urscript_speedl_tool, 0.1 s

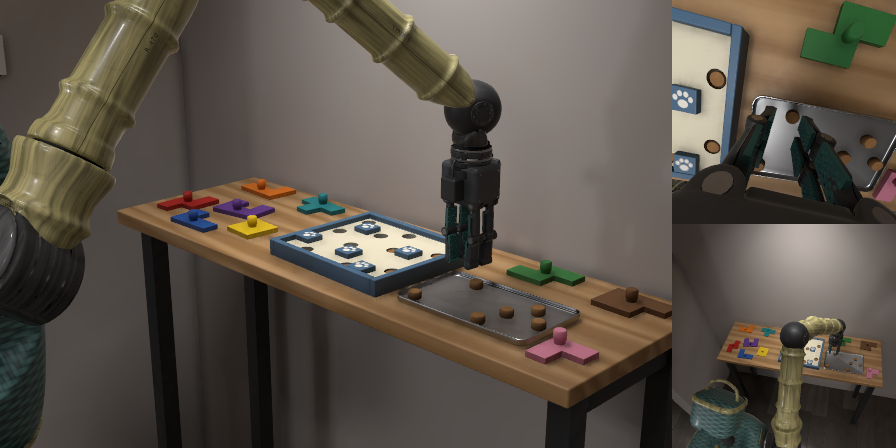R 202 533 1481, 0 100 0, 60 0 -80, 32. Base. Camera 597, 0 31 95, 100 1 0

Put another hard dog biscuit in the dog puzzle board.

speedl(in_tool([0.022, 0.029, 0.002, 0.00, 0.00, 0.00]), a=5)
rq_move(183)
set_base([0.000, 0.000, 0.00])
